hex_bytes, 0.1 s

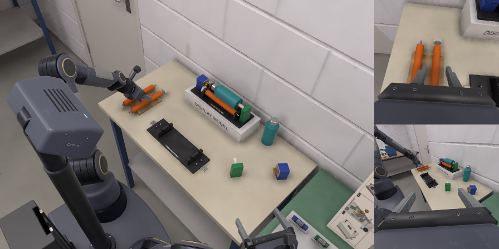R 212 906 382, -27 30 91, 96 2 27, 110. L -186 1105 1063, 44 80 41, 68 0 -74, 48. Base. Camera 1176, 1 78 63, 100 -1 0

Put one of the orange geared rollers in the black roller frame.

8017FC7FF8008008000007FC801806800800800911800800800
